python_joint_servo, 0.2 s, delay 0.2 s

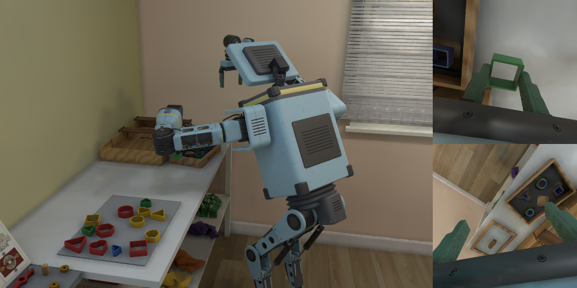R joints 145 3 -71 73 -67 116 -100, 431 20 411, 0 0 -100, 0 100 0, 110. L joints 98 63 -67 111 85 -99 77, 466 340 98, -1 0 -100, -52 85 0, 42. Torso joints 399. Base. Camera -1164 1330 841, 75 -57 -35, -60 -80 1
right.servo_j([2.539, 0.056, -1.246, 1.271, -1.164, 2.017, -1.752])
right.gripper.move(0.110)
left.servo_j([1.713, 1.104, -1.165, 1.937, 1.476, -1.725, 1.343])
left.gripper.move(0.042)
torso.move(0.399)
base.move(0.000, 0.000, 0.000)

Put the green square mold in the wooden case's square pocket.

right.servo_j([2.541, 0.056, -1.245, 1.270, -1.163, 2.017, -1.751])
left.servo_j([1.763, 0.816, -1.206, 1.713, 1.398, -1.753, 1.384])
left.gripper.move(0.037)
